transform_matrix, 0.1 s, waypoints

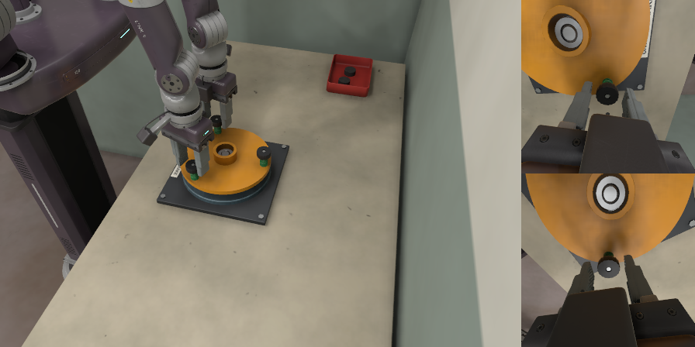R 397 -113 103, 0 0 -100, 98 -20 0, 46. L 379 42 101, 0 0 -100, -99 12 0, 46. Base. Camera 757 -650 737, -25 64 -73, 93 36 0
right matrix: 0.205 0.979 -0.004 0.397 0.979 -0.205 0.000 -0.113 -0.001 -0.003 -1.000 0.103; gripper: 0.046
left matrix: -0.121 -0.993 0.001 0.379 -0.993 0.121 -0.002 0.042 0.002 -0.001 -1.000 0.101; gripper: 0.046
base: 0.000 0.000 0.000

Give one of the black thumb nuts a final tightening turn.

right matrix: 0.219 0.976 0.000 0.397 0.976 -0.219 -0.002 -0.114 -0.002 0.000 -1.000 0.102; gripper: 0.001
left matrix: -0.135 -0.991 0.002 0.380 -0.991 0.135 -0.001 0.042 0.001 -0.002 -1.000 0.102; gripper: 0.005
